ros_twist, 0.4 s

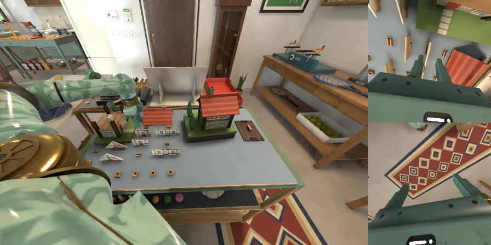R 230 -490 244, 1 -1 -100, 95 33 0, 110. L 356 534 111, 2 -2 -100, 75 66 0, 32. Base. Head 39 42. Camera 140 53 537, 58 47 -67, 63 -77 0

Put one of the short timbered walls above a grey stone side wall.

right_twist: {linear: {x: 0.000, y: 0.000, z: 0.000}, angular: {x: 0.00, y: 0.00, z: 0.00}}
right_gripper: {position: 0.110}
left_twist: {linear: {x: 0.009, y: -0.020, z: -0.049}, angular: {x: 0.04, y: 0.03, z: 0.00}}
left_gripper: {position: 0.033}
cmd_vel: {linear: {x: 0.000, y: 0.000}, angular: {z: 0.000}}
head: {pan: 0.00, tilt: 0.00}
